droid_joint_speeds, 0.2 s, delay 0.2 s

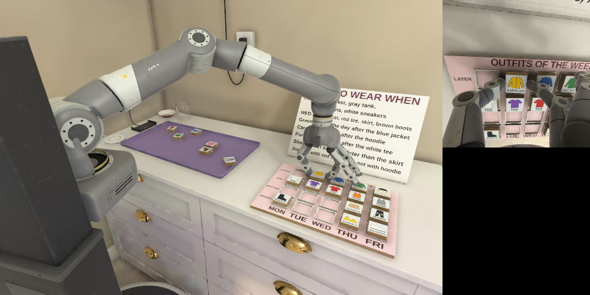R joints 30 67 -52 67 28 76 4, 441 -593 42, -2 -6 -100, -27 -96 7, 41, tips 0 -34 176, 30 116 164, 0 31 178, -30 117 163. Torso joints 733. Base. Camera -382 -500 533, 85 26 -45, 27 -96 -4

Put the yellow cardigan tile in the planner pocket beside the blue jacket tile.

[0.01, 0.01, 0.00, -0.01, 0.01, -0.01, 0.00, 0.76, 0.000, -0.005, 0.002, 0.000, 0.000, 0.000, 0.000, 0.007, 0.005, 0.000, 0.000, 0.000, 0.000, 0.000, 0.000, 0.00]
